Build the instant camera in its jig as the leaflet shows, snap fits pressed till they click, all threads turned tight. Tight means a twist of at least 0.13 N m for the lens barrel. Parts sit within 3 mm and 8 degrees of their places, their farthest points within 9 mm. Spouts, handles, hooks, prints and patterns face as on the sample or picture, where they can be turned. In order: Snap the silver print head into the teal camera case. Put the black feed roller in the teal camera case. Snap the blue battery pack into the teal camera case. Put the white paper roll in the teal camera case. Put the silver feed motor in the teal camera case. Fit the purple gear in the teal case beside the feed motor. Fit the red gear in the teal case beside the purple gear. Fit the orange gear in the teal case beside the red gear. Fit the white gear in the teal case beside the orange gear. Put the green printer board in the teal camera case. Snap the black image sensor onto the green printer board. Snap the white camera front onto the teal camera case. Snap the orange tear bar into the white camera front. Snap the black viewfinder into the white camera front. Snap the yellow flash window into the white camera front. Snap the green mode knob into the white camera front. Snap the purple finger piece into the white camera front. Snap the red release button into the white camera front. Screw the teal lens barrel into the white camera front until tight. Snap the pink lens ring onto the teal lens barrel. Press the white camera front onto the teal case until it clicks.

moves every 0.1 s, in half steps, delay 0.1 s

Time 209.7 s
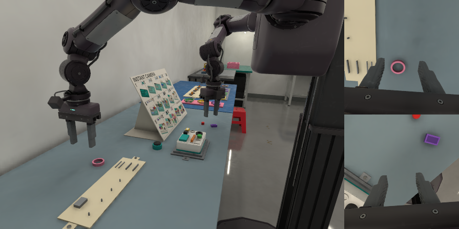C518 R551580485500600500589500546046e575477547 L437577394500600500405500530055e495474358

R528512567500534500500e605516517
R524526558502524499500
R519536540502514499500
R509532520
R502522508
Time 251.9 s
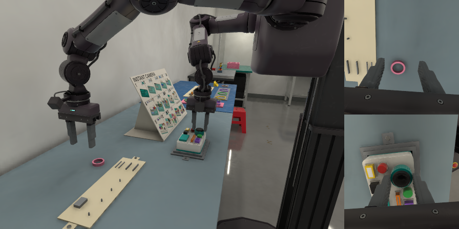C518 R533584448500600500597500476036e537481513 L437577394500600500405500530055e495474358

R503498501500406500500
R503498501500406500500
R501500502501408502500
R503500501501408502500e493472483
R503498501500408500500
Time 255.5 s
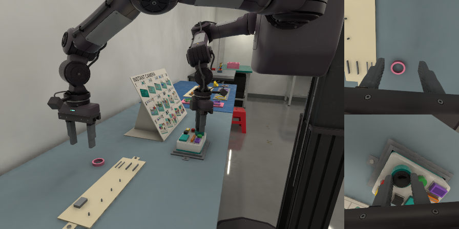C518 R533584448500600500515500401028e540490516 L437577394500600500405500530055e495474358

R502500503
hold
R502500503501506502510
R502500503501506502508
R502500503500504500500
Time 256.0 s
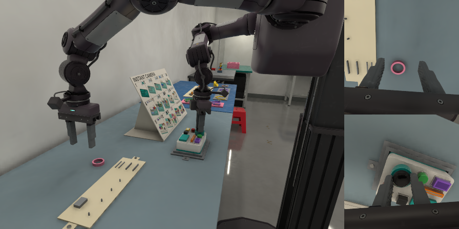C518 R533584448499600500512500401028e540490517 L437577394500600500405500530055e495474358

hold
hold
hold
R503496498 L504498502
R504486500 L508504509
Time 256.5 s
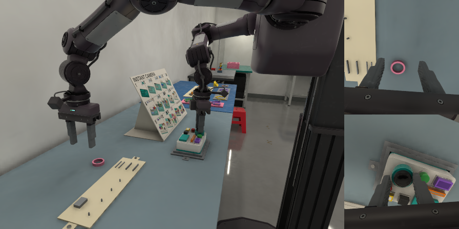C518 R533584449499600500510500401036e541490517 L437577394500600500405500530055e495474358

R502476503e497476502 L513514522
R497464515e500460507 L519526540
R496460528e508450521 L524534553
R491468552e524454537 L524536553
R487478573 L521534543
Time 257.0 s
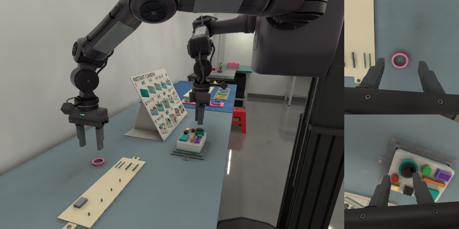C518 R532576453499600500510500401036e541482519 L441584403500600500405500530055e494478363

R483486586 L514528524
R481492594 L508520509
R480494597
R480492597e563482549
R479492595e557484538 L502498499
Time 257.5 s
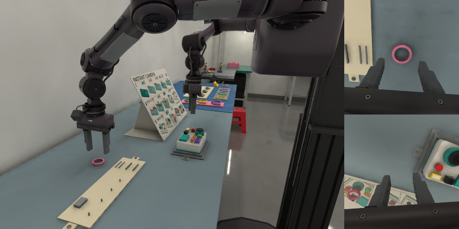C518 R526573478500600500510500401036e557476536 L443589408500600500405500530055e494483367

R479492595e553486531
R480494593
R481496586
R487508568
R491516547
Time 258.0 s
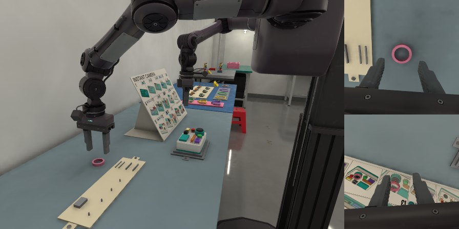C518 R521572503500600500510500401036e572472545 L443590408500600500405500530055e494482368

R495518524
R500516507
R502508499
hold
hold
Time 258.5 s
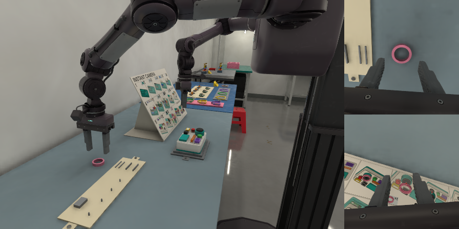C518 R520576508500600500510500401036e574474546 L442590408500600500405500530055e494482368

hold
hold
hold
R500498496 L501500495
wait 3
L503512498
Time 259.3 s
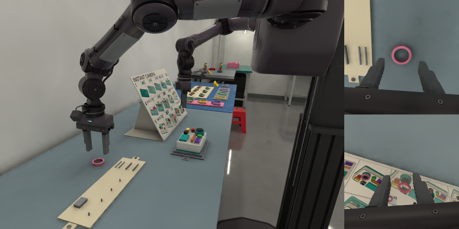C518 R519576507500600500510500401036e574474546 L442590408500600500405500530055e494482367

L502526496
L502538496
L501540497
L502532499
L503518498
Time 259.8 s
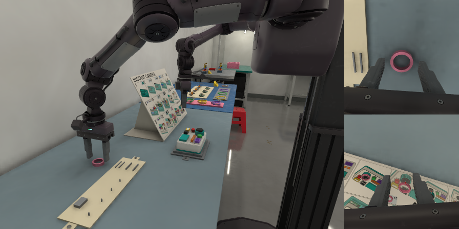C518 R519576507500600500510500401036e574474546 L442598407500600500405500530055e495489371

L503508498
hold
hold
L502496499500500500460
L502496499500500500460
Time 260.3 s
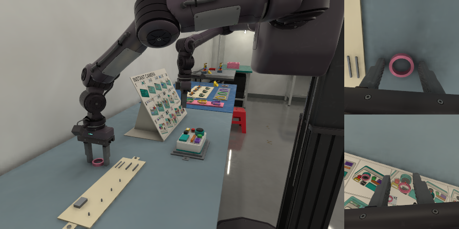C518 R519576507500600500510500401036e574474546 L442600407500600500405500530055e495490372

L503498498500500500460
hold
L503498498500500500460
L503498498500500500490
L503496498500500500490
L503484498500500500490
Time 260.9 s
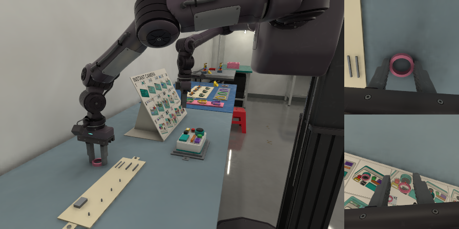C518 R519576507500600500510500401036e574474546 L442600407500600500405500530038e495490372

L503470498
L509454499500498500500
L516442504500496500500
L526440508500496500500
L536446514500494500500
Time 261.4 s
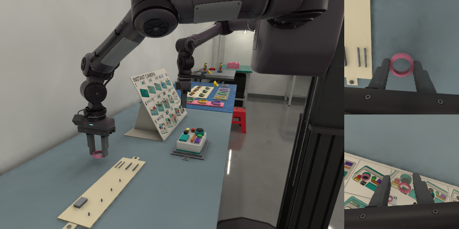C518 R519576507500600500510500401036e574474546 L444589409500600500404500528038e494481365

L548456518500490500500e501468481
L557462522500488500500e501478481
L566470526500488500500e500486484
L577478532501488497500
L587486537501486497500
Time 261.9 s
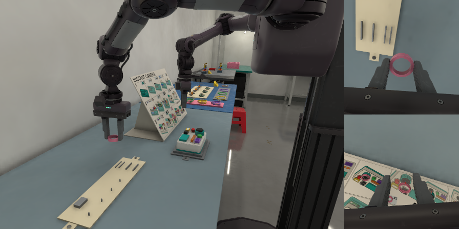C518 R519576507500600500510500401036e574474546 L457579414499600500402499520038e495476359

L596492541500484500500
L600494541500482500500
L600494541499482498500
L600496544501484497500e495508531
L600496544502484499500
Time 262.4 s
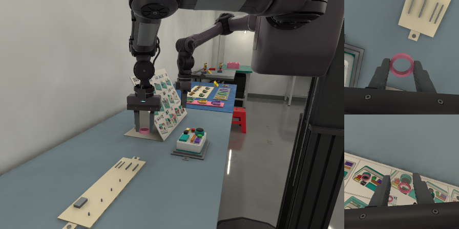C518 R519576507500600500510500401036e574475546 L485577427500600500400500503038e494478361

L599494542500482500500
L601494543500482500500
L601496543500484500500e500502563
L600496544500484500500e502492571
L597496543499484498500e507500575
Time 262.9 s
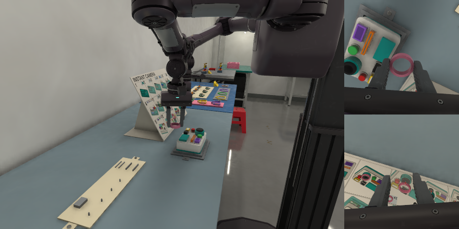C518 R519576507500600500510500401036e574474546 L513576439499600500401499487038e494479376

L592500539501486497500e510492573
L573508529502492499500e513492566
L553516520e513510546
Re496502498 L531518510500498500500e507518524
R500498496 L511518503
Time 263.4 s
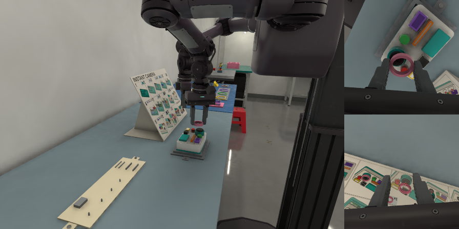C518 R520576508500600500510500401036e573474546 L532578448500600500402500479038e497479390

hold
hold
hold
hold
L501502495
L499506491501500502500
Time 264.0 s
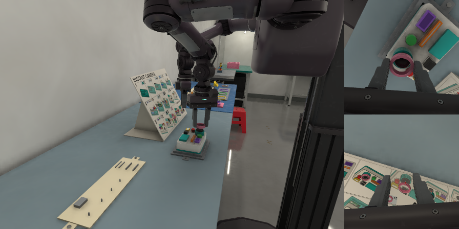C518 R519576507500600500510500401036e574475546 L533580448500600500402500478038e498481392

L500508493
L502508499
L501508502
L501506502
L500506500
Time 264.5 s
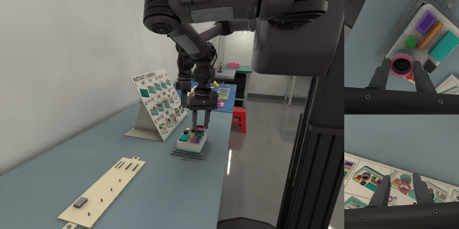C518 R519576507500600500510500401036e574475546 L533582448499600500402499478038e498482392

L501506497
L501504497
L501504497
hold
hold
hold
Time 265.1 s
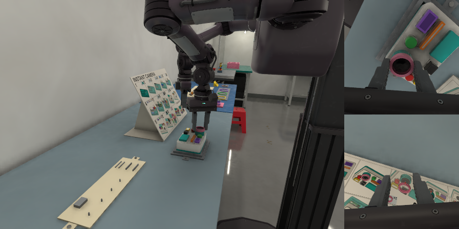C518 R519576507500600500510500401036e574475546 L533584448499600500402499478038e498483392

hold
L502508496
L502516496
L502522496
L502528496
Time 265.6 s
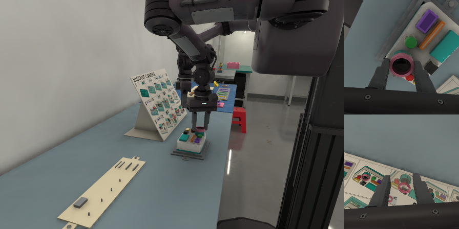C518 R519576507499600500510500401036e574475546 L533584448499600501402499478038e498483392

hold
hold
L504520495501500497500
hold
L504514495
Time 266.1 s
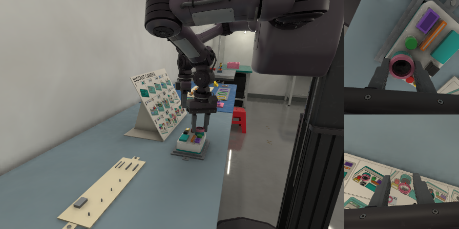C518 R519576507500600500510500401036e573475546 L533586448499600501402499478038e498484392

hold
hold
L504508495
L504504495
L504498495
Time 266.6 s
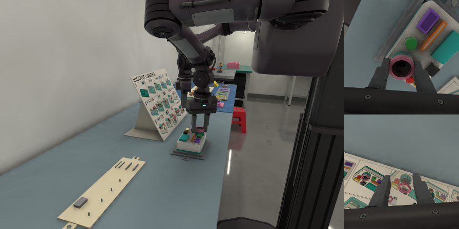C518 R519576507500600500510500401036e574475546 L533586448499600501402500478038e498485391

L504494495
L502492496
hold
hold
hold
L502504499
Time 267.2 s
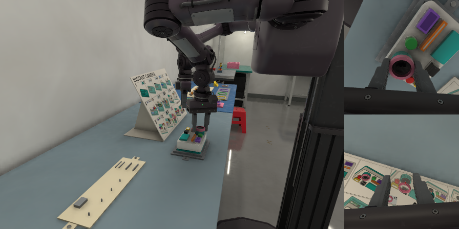C518 R519576507500600500510500401036e574475546 L533585448500600501402500478038e498484391

L502508499
hold
hold
hold
hold
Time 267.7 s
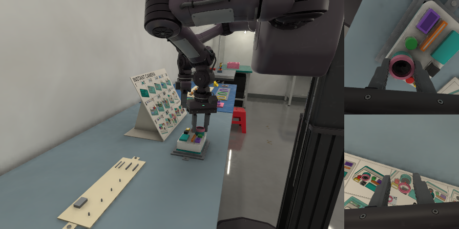C518 R519576507500600500510500401036e574475546 L533586448499600501402500478038e498485392

L502504496
hold
L502500496
L502500496500500500510
L501500497500500500508
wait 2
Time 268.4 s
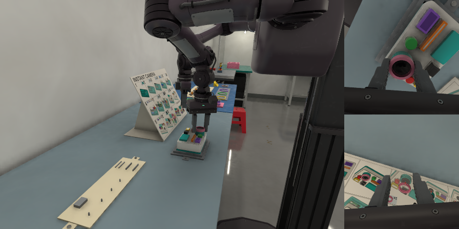C518 R519576507500600500510500401036e574475546 L533586448499600501402500478038e498485391

hold
hold
L502492499
L503478498
L502462492
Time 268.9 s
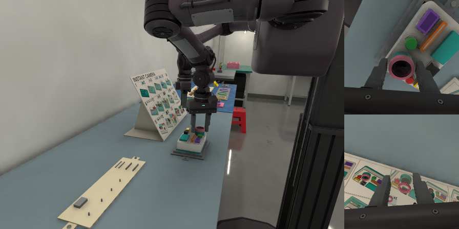C518 R519576507500600500510500401036e574475546 L533584448499600501402500478046e498484391

L501448481e492464482
L497444460500500500514
L498452434
L497460416e489448430
L496466407e494442422
